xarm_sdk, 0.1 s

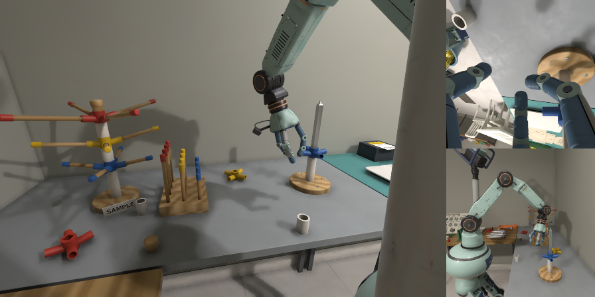R 428 1 167, -26 -31 -91, 80 -60 -3, 37, tips 0 -49 147, 13 8 146, -13 8 146. Base. Camera -135 335 401, 93 -16 -33, -18 -98 -2
arm.set_servo_cartesian([427.7, 1.1, 166.9, -178.3, 23.8, 53.6])
arm.set_gripper_position(221)
arm.move_thumb(0.0, -48.8, 146.6)
arm.move_index(13.4, 7.7, 146.4)
arm.move_middle(-13.0, 8.2, 146.4)
base.move(0.0, 0.0, 0.0)

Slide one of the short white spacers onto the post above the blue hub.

arm.set_servo_cartesian([380.2, 28.1, 142.9, -177.2, 29.2, 38.0])
arm.set_gripper_position(223)
arm.move_thumb(0.0, -48.9, 146.4)
arm.move_index(13.5, 7.7, 146.4)
arm.move_middle(-12.6, 8.5, 146.5)
base.move(-0.2, 0.1, 0.0)
